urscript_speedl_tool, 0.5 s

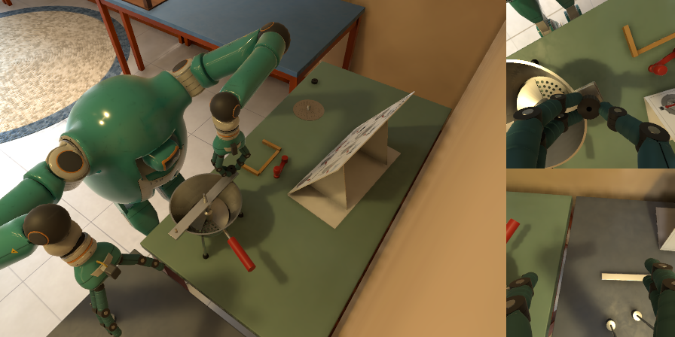R -260 718 240, 46 85 -24, -46 0 -89, 126, tips 0 -75 146, 12 74 147, -12 74 147. L -80 786 631, 0 100 0, 90 0 43, 17, tips 0 17 145, 12 -18 146, -12 -15 146. Base. Camera 967, -2 78 62, 100 2 0

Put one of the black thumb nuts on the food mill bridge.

speedl(in_tool([0.000, 0.000, 0.000, 0.00, 0.00, 0.00]), a=5) # right
rq_move(0) # right
set_thumb([0.000, 0.000, 0.000]) # right
set_index([0.000, 0.000, 0.000]) # right
set_middle([0.000, 0.000, 0.000]) # right
speedl(in_tool([0.000, -0.009, 0.000, 0.00, 0.00, 0.00]), a=5) # left
rq_move(250) # left
set_thumb([0.000, 0.000, 0.000]) # left
set_index([0.000, 0.000, 0.000]) # left
set_middle([0.000, 0.000, 0.000]) # left
set_base([0.000, 0.000, 0.000])
